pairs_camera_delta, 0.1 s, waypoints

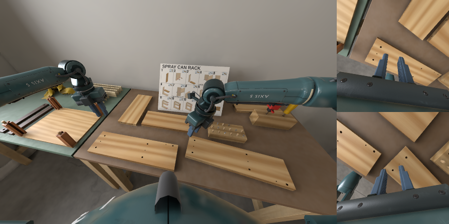R 107 85 485, -13 70 70, 78 -36 51, 28. L -316 6 534, 13 76 64, 98 -18 2, 24. Base. Head 0 42. Camera 514, 0 -74 -67

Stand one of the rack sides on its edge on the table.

R: position x=-11 y=+22 z=+14 rotation rx=+1.0 ry=-5.0 rz=-2.8 grip=-28 | L: position x=-21 y=+19 z=+17 rotation rx=+0.1 ry=+0.2 rz=+0.9 grip=-24 | base forward=+0 left=+0 turn_left=+0.0 | head pan=+0.3 tilt=+0.0
